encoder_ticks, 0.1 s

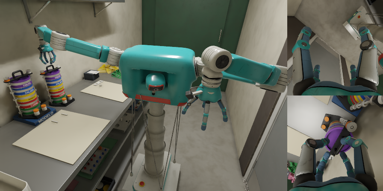R joints 101 75 95 65 -108 -96 -12, 65 -795 341, 4 0 -100, -33 -94 -1, 40, tips 0 -26 124, 26 0 123, 0 27 123, -26 0 123. L joints 79 69 -48 110 -75 108 -28, 408 278 340, 0 0 -100, 0 -100 0, 126, tips 0 73 123, 73 0 123, 0 -73 123, -73 0 123. Torso joints 478. Base. Camera 959 226 696, -83 -28 -47, -32 95 0
3195,2907,3131,2788,821,959,1912,40,0,-26,124,26,0,123,0,27,123,-26,0,123,2952,2832,1497,3304,1189,3278,1728,126,0,73,123,73,0,123,0,-73,123,-73,0,123,478,0,0,2048

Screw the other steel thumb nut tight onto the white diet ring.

3199,2921,3099,2881,815,966,1802,39,0,-26,123,27,0,123,0,27,123,-27,0,123,2952,2832,1497,3304,1189,3278,1728,126,0,73,123,73,0,123,0,-73,123,-73,0,123,479,0,0,2048
